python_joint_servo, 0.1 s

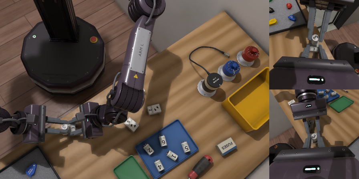R joints 89 -4 -123 46 -14 44 -102, 607 178 58, -7 73 -68, 100 10 0, 20. L joints 61 46 -64 63 -65 24 -156, 603 201 21, 15 -72 -68, -98 -20 0, 30. Torso joints 667. Camera 762 350 883, -34 7 -94, -1 100 8
right.servo_j([1.557, -0.067, -2.143, 0.799, -0.236, 0.763, -1.772])
right.gripper.move(0.020)
left.servo_j([1.063, 0.794, -1.118, 1.098, -1.142, 0.417, -2.723])
left.gripper.move(0.030)
torso.move(0.667)

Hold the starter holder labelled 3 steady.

right.servo_j([1.551, -0.069, -2.146, 0.794, -0.235, 0.763, -1.774])
right.gripper.move(0.000)
left.gripper.move(0.000)
